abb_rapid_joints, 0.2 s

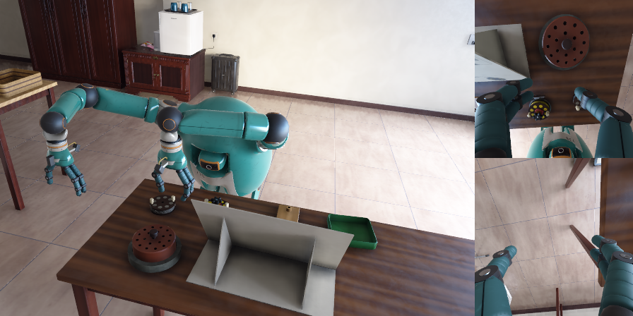R joints 127 83 -91 87 106 -91 -61, 558 -352 938, 0 -2 -100, -3 100 -2, 117, tips 0 -68 145, 12 66 147, -12 66 147. L joints 144 50 -90 82 -62 94 -28, 528 61 1023, -1 1 -100, 0 -100 -1, 65, tips 0 42 145, 12 -41 147, -12 -40 147. Torso joints 362. Base. Camera 1297 549 1633, -82 -31 -47, -38 92 6
T_ROB_R: MoveAbsJ [127.4,82.9,-91.1,86.6,106.1,-91.2,-61.3], vmax, fine, tool0;
T_ROB_R: g_MoveTo 117.5;
T_ROB_R: Set_thumb [0.0,-68.3,145.4];
T_ROB_R: Set_index [11.5,66.3,146.9];
T_ROB_R: Set_middle [-11.5,66.3,146.7];
T_ROB_L: MoveAbsJ [143.5,50.2,-89.5,82.1,-62.1,94.4,-28.1], vmax, fine, tool0;
T_ROB_L: g_MoveTo 65.1;
T_ROB_L: Set_thumb [0.0,41.7,145.5];
T_ROB_L: Set_index [11.5,-40.7,146.8];
T_ROB_L: Set_middle [-11.5,-40.2,147.1];
Set_torso [362.1];
Set_base [0.0,0.0,0.0];

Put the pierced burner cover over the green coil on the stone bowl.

Stop;
